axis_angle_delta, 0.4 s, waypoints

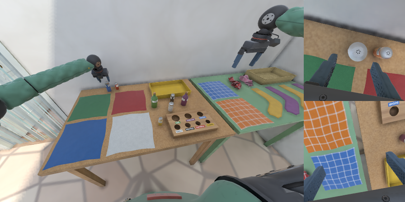R 595 -660 351, 0 0 -100, 0 100 0, 110. L 978 221 132, 37 0 -93, 0 -100 0, 61. Base. Head -12 42. Camera 143 -21 593, 72 -15 -68, -21 -98 0

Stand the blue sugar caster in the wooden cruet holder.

right position: 0.0 0.0 0.0
left position: 3.1 -0.5 -7.0
base: 0.0 0.0 0.0
